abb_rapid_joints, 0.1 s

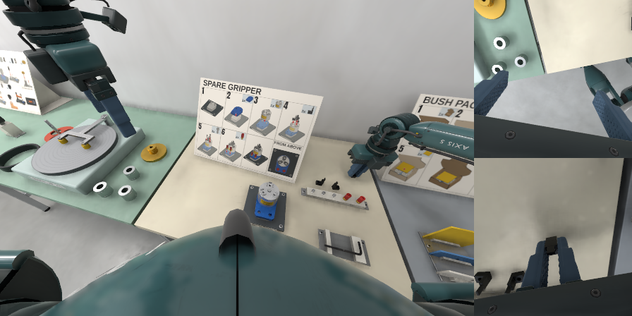R joints 87 69 -105 90 -92 72 -152, 453 -427 883, 1 0 -100, -11 -99 0, 13. L joints 123 56 -93 113 -64 106 19, 370 239 1174, 0 2 -100, -65 -76 -1, 110. Torso joints 420. Base. Head 0 48. Camera 108 0 1346, 67 0 -74, 0 -100 0
T_ROB_R: MoveAbsJ [86.6,69.3,-104.5,90.2,-91.6,71.9,-152.4], vmax, fine, tool0;
T_ROB_R: g_MoveTo 13.4;
T_ROB_L: MoveAbsJ [122.8,56.0,-93.1,112.7,-63.6,105.7,19.0], vmax, fine, tool0;
T_ROB_L: g_MoveTo 110.0;
Set_torso [420.4];
Set_base [0.0,0.0,0.0];
Set_head [0.1,48.0];

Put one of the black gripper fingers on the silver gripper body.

T_ROB_R: MoveAbsJ [88.8,70.1,-103.3,99.0,-93.0,75.4,-150.5], vmax, fine, tool0;
T_ROB_R: g_MoveTo 0.0;
Set_base [-0.1,-0.2,0.0];
Set_head [0.2,48.0];
